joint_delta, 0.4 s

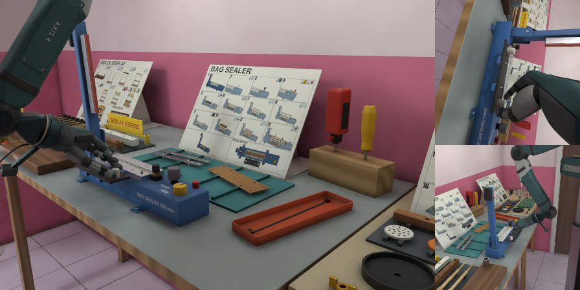R joints 51 98 118 -98 -60, 260 -282 885, -5 -77 -64, 99 -12 7, 13, tips 15 27 125, 15 66 125, 7 43 74. Torso joints 934. Base. Camera -499 -459 1138, 96 -5 -26, -6 -100 -1

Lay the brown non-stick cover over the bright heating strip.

R487481541479501499t499500500i501500500m500500500 B500500500
